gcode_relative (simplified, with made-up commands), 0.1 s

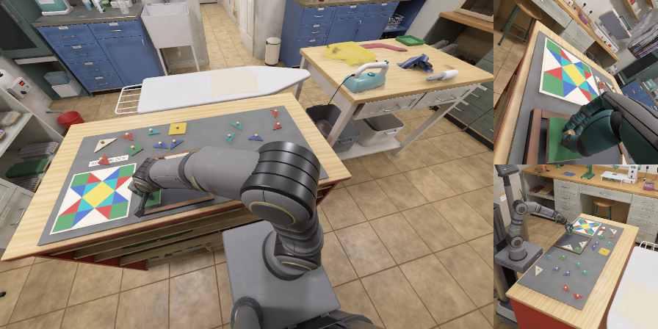R 319 398 59, 1 2 -100, 60 80 3, 7, tips 12 28 105, 18 47 106, 3 49 105. Base. Head -14 54. Camera 10 142 574, 56 -14 -81, -25 -97 0

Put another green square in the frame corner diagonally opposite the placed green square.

G91 G1 X-1.1 Y1.5 Z-2.8 A0.0 B0.0 C0.0 S0.0
